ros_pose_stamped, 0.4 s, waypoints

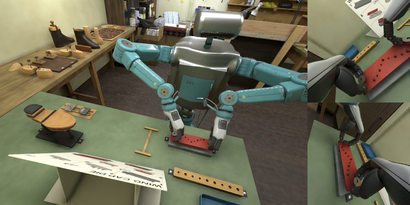R 508 -82 915, -1 -1 -100, 75 66 -1, 28, tips 16 25 124, 24 68 125, 6 69 126. L 510 97 917, 1 0 -100, -100 -2 -1, 28, tips 15 -25 124, 24 -68 125, 6 -69 125. Base. Camera 939 -107 1478, -73 -15 -66, -25 97 6
right_pose: {position: {x: 0.5077, y: -0.0819, z: 0.9149}, orientation: {x: -0.412, y: -0.911, z: 0.006, w: 0.001}}
right_gripper: {position: 0.0284}
right_thumb: {thumb_x: 0.0156, thumb_y: 0.0253, thumb_z: 0.1241}
right_index: {index_x: 0.0236, index_y: 0.0684, index_z: 0.1248}
right_middle: {middle_x: 0.0062, middle_y: 0.0691, middle_z: 0.1255}
left_pose: {position: {x: 0.5102, y: 0.0970, z: 0.9166}, orientation: {x: -0.715, y: 0.699, z: -0.002, w: 0.002}}
left_gripper: {position: 0.0283}
left_thumb: {thumb_x: 0.0150, thumb_y: -0.0253, thumb_z: 0.1241}
left_index: {index_x: 0.0240, index_y: -0.0684, index_z: 0.1252}
left_middle: {middle_x: 0.0061, middle_y: -0.0687, middle_z: 0.1254}
base: {forward: 0.0000, left: 0.0000, turn_left: 0.000}

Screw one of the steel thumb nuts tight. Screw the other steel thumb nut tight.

right_pose: {position: {x: 0.5093, y: -0.0810, z: 0.9152}, orientation: {x: -0.170, y: -0.985, z: 0.002, w: 0.000}}
right_gripper: {position: 0.0287}
right_thumb: {thumb_x: 0.0154, thumb_y: 0.0251, thumb_z: 0.1241}
right_index: {index_x: 0.0236, index_y: 0.0684, index_z: 0.1258}
right_middle: {middle_x: 0.0062, middle_y: 0.0686, middle_z: 0.1255}
left_pose: {position: {x: 0.5103, y: 0.0975, z: 0.9157}, orientation: {x: -0.869, y: 0.495, z: -0.002, w: 0.000}}
left_thumb: {thumb_x: 0.0148, thumb_y: -0.0250, thumb_z: 0.1241}
left_index: {index_x: 0.0239, index_y: -0.0675, index_z: 0.1252}
base: {forward: 0.0000, left: 0.0001, turn_left: 0.000}
